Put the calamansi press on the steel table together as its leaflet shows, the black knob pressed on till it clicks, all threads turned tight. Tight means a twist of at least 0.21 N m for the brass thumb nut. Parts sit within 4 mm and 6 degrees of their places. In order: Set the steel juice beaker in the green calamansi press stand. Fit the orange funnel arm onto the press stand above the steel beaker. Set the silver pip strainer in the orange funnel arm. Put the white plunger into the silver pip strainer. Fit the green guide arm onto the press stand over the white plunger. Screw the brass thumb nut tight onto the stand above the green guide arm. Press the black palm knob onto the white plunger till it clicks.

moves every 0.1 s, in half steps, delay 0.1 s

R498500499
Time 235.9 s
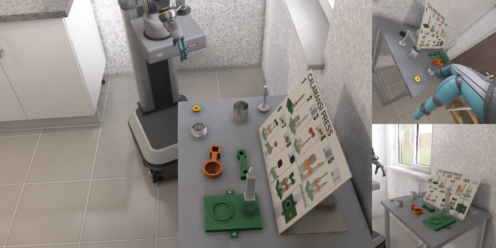C545 R476716561500600500537500407081t513490603i518589604m503590605e447648658

R498494499
R498480499e500482500
R501460498e500464500
R501446498e500448500
R501442498e500442500
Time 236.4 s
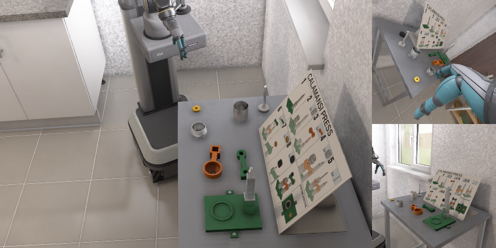C545 R476713561500600500537500407081t513490603i518589604m503590605e447646658

R498448499e501442498
R498464499e501458498
hold
hold
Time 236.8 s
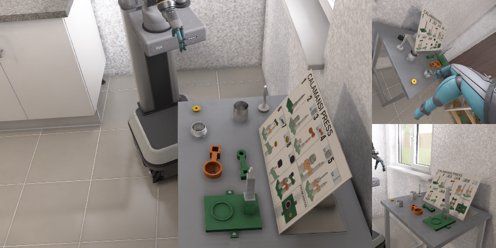C545 R476705561500600500537500407081t513490603i518589604m503590605e447637658

hold
hold
B500499501
B501496504
B504490509
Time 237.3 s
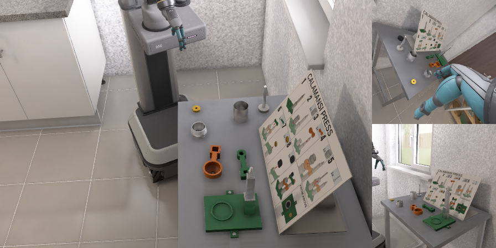C545 R476704561500600500537500407081t513490603i518589604m503590605e447636658

B506484516
B508478522
B510472527
B513466533
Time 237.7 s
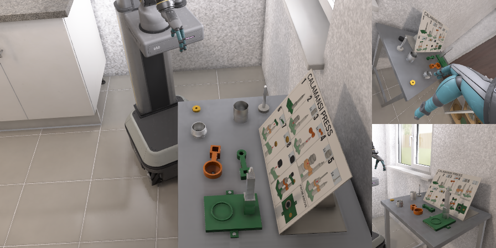C545 R476704558500600500541500409081t513490603i518589604m503590605e442636654

B516461538
B518456543
B519451548
B521447553
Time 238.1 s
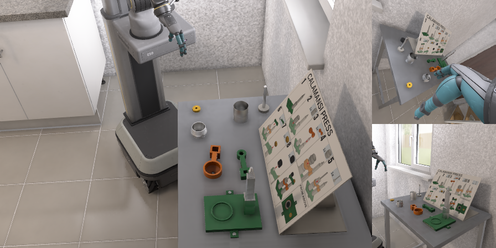C545 R475704551500600500550500414081t513490603i518589604m503590605e432636642

B523444557
B525440560
B526437563
B527434565
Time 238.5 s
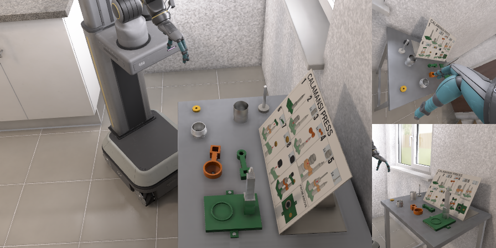C545 R476704540500600500564500423081t513490603i518589604m503590605e419636623

B528432567
B529430569
B530429571
B530429571
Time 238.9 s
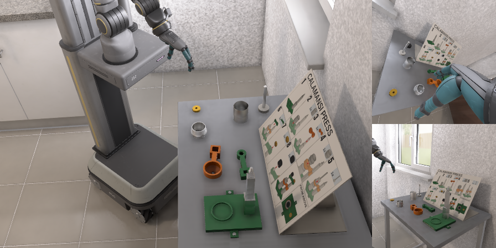C545 R479704526500600500577500436081t513490603i518589604m503590605e407636597

B530429571
B530429571
B530430570
B529432568
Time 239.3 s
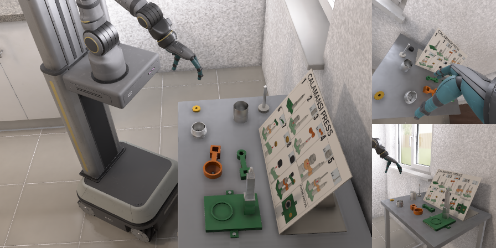C545 R485704513500600500589500454081t513490603i518589604m503590605e400636567

B528434566
B526436564
B525438561
B524442558
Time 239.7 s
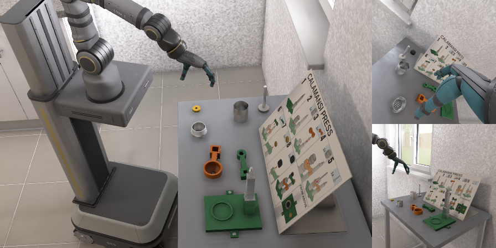C545 R493704502500600500596500471081t513490603i518589604m503590605e399636539

B522446554
B520450550
R502500501 B518454545
B516459540
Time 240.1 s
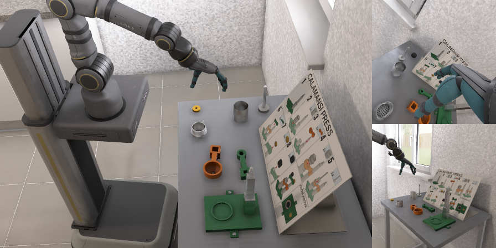C545 R501704494500600500599500487081t513490603i518589604m503590605e403636516

B514465535
B511471529
B509476524
B507481518
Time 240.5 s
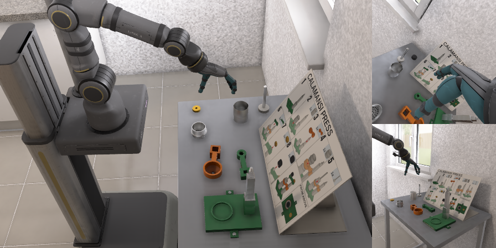C545 R507704490500600500600500497081t513490603i518589604m503590605e407636501

B504487512
B502494506
hold
hold
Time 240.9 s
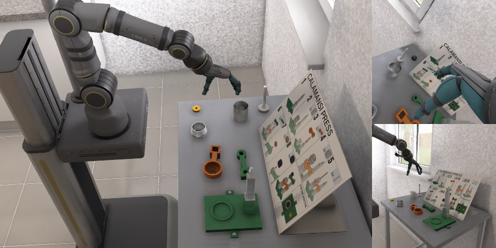C545 R510704488500600500600500501081t513490603i518589604m503590605e409636496

hold
hold
R530508496500502500500t500504501i500497501m500496500
R561520497500506500500t500509501i500491501m500491500
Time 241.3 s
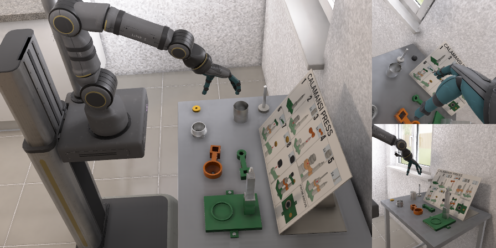C545 R510704488500600500600500501081t513490603i518589604m503589605e409636496

R594544504500516500500t500503501i500497501m500499500
R612566514500524500500t500514502i500491501m500495500
R604576526500530500500t500504500i500497500m500496500
R587576537501532498500t500502499
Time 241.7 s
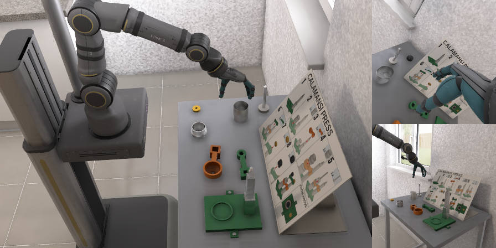C545 R523711489499600500600501493069t513500606i518580606m503583605e421636496

R564572545500534497500t500497499i500502499m500499500
R545570552500536497500t500511501i500493501m500495500
R530572563500538497500t500500499i500500499m500498500
R518576574500538497500t500505500i500498500m500498500
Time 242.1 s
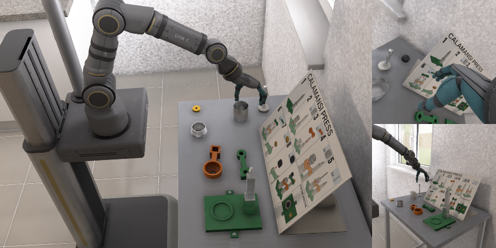C545 R533723496499600500597501474060t513505605i518576606m503578605e436640498

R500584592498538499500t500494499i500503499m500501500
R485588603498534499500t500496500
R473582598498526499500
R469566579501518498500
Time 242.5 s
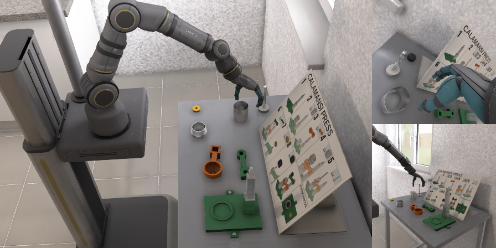C545 R533736510499600500590501456065t513501605i518578605m503578605e444644508

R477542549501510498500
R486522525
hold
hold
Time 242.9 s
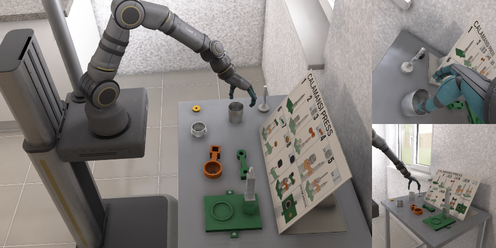C545 R530743519500600500587500451066t513500605i518579605m503578605e445647516

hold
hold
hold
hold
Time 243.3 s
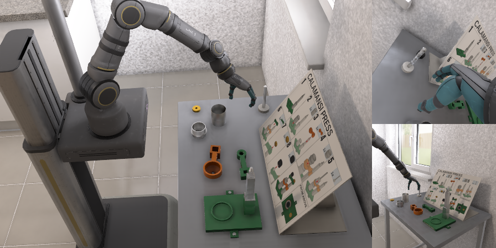C545 R529743519500600500587500451066t513500605i518579605m503578605e445647517

R477490496500504500500
R448482493500512500500
R407482489500530500500
R380490484500544500500
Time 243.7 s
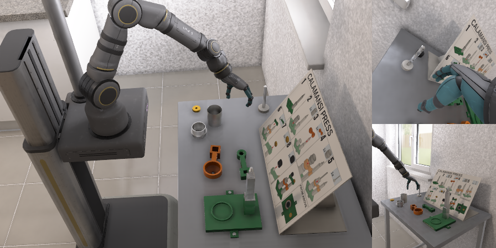C545 R525741518500600500585500448066t513500605i518579605m503578605e443646516

R382504483500542500500
R404514486500532500500
R440516490499518502500
hold
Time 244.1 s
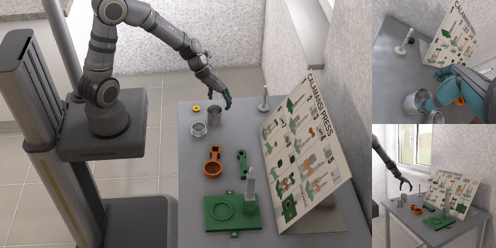C545 R508742516501600501573500432066t513500605i518579605m503578605e433641514

hold
hold
hold
hold
R501520498
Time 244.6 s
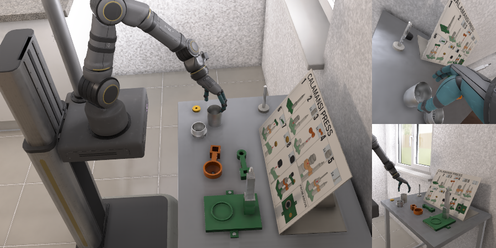C545 R506743516500600500572500430066t513500605i518579605m503578605e432641513

R500538497
R500554497
R498556499
R500546500
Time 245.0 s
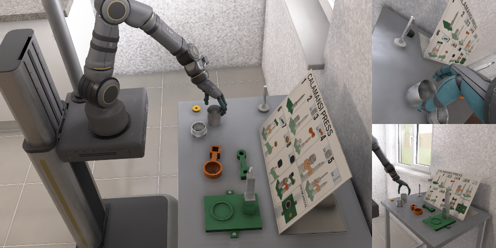C545 R506749516500600500572500430066t513500605i518579605m503578605e435642516

R500534500
R501520498
hold
hold
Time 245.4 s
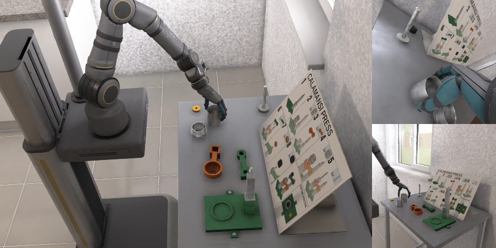C545 R505754516500600500572500430066t513500605i518579605m503578605e438645521

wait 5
R501498496
hold
hold
R501500498
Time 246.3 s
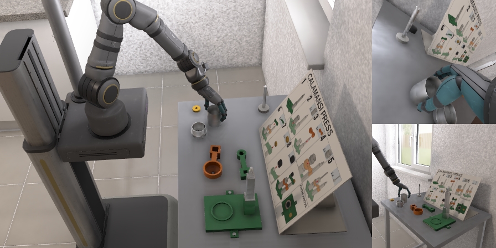C545 R506754516500600500572500430066t513500605i518579605m503578605e438645521

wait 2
Rt500501500i500497500m500497500
Rt500504500i500494500m500495500
Rm500495500
Rt500503500i500495500m500495500
Rt500503500i500495500m500495500
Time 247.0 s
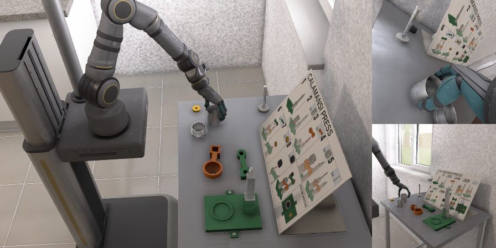C545 R506754516500600500572500430058t513503605i518573605m504574605e438646521

Rt500503500i500495500m500495500
Rt500503500i500495500m500495500
Rt500504500i500495500m500495500
Rt500499500i500501500m500495500
Rt500503500i500498500m500499500
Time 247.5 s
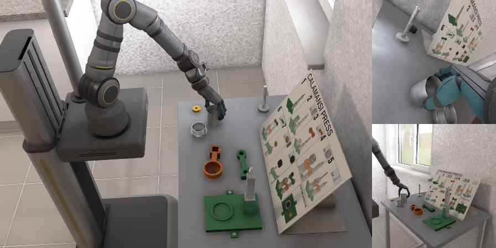C545 R506754516500600500572500430050t513505605i518568605m504567606e438646521

Rt500508500i500496500
Rt500513499i500493499m500498499
R500494497
R500472494500502500500t501512499i500492499m500495499
R500444484500504500500
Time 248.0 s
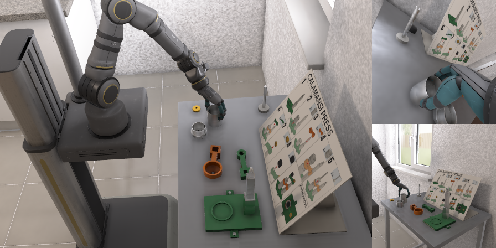C545 R506754516500600500572500430048t513507605i518568605m503567605e438645521

R502422446500508500500
R500416402500514500500
R499424360500524500500
R499440336500534500500
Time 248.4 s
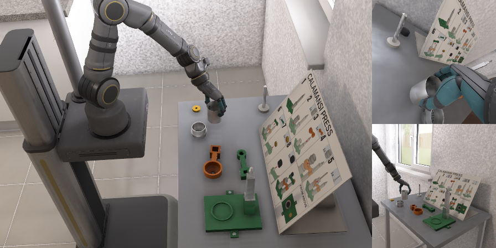C545 R506744510500600500569500428048t513507604i518567605m503567605e433641513

R498454321500546500500
R497466316500556500500
R497476313500564500500
R498482311500566500500
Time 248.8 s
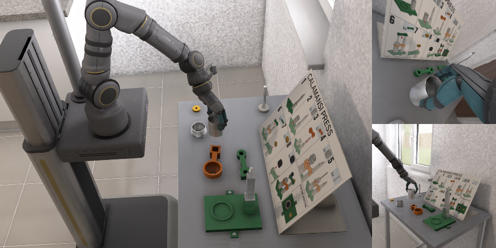C545 R506736484500600500552500415048t513507604i518567605m503567605e430638503

R498488311500564500500
R500494310499558502500
R497504310497548500500
R498514311497538500500
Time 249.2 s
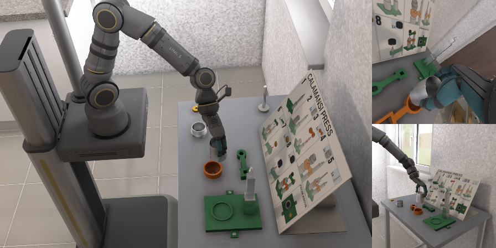C545 R506734454500600501520501402048t513507604i518567605m503567605e438641502

R498532324498526499500
R499550341498516499500
R498562385
R499564431
